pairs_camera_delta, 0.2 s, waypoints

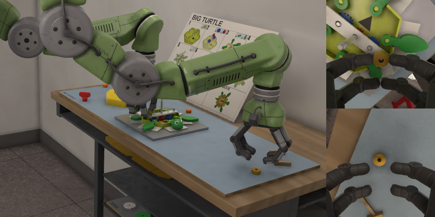R 224 120 1222, -5 95 31, -90 -18 40, 27, tips 18 -21 130, 18 21 131, -18 22 131, -18 -21 131. L -58 17 1468, -5 95 31, -29 29 -91, 18, tips 19 17 131, 18 -17 131, -18 -8 128, -18 8 128. Base. Camera 522, 5 -95 -31

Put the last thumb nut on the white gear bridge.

R: position x=+0 y=+0 z=+0 thumb thumb_x=+0 thumb_y=+0 thumb_z=+0 index index_x=+0 index_y=+0 index_z=+0 middle middle_x=+0 middle_y=+0 middle_z=+0 ring ring_x=+0 ring_y=+1 ring_z=+0 | L: position x=-1 y=+3 z=-8 rotation rx=+1.5 ry=-27.5 rz=-9.0 grip=+3 thumb thumb_x=+0 thumb_y=+1 thumb_z=-1 index index_x=+0 index_y=-1 index_z=-1 middle middle_x=+0 middle_y=-2 middle_z=+0 ring ring_x=+0 ring_y=+3 ring_z=+0 | base forward=+0 left=+0 turn_left=+0.0
